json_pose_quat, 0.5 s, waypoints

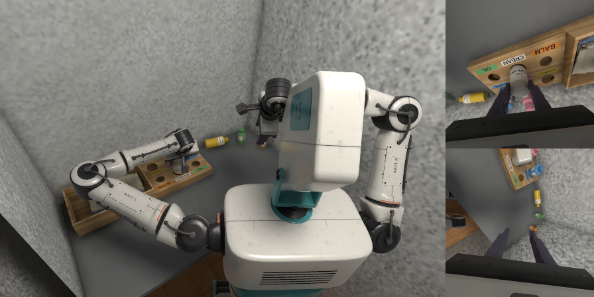R 381 30 1136, 50 -2 -87, 87 -3 50, 57. L 486 336 900, 50 19 -85, -35 94 0, 47. Base. Camera -302 205 1666, 75 -6 -66, -4 -100 4
{"right": {"position": [0.381, 0.030, 1.136], "rotation": [0.188, 0.694, 0.671, 0.179], "gripper": 0.057}, "left": {"position": [0.486, 0.336, 0.900], "rotation": [0.272, -0.173, 0.945, 0.050], "gripper": 0.047}, "base": [0.000, 0.000, 0.000]}

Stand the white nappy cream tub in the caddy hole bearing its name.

{"right": {"rotation": [0.187, 0.695, 0.671, 0.178]}, "left": {"position": [0.486, 0.335, 0.893], "gripper": 0.044}}
